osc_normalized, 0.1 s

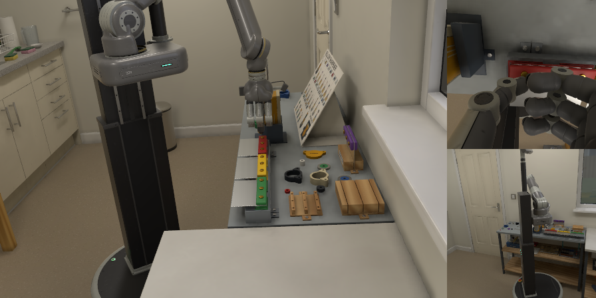R 235 382 873, 0 0 -100, 86 -51 0, 0, tips 0 -1 177, 30 14 132, 0 15 132, -30 14 132. Base. Camera 1583 -361 1457, -84 37 -39, 44 89 -10

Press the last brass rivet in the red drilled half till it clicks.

[0.011, -0.006, 0.028, 0.000, 0.000, 0.000, 1.00, 0.000, 0.000, 0.000, 0.000, 0.000, 0.000, 0.000, 0.000, 0.000, 0.000, 0.000, 0.000, -0.001, 0.000, 0.001]
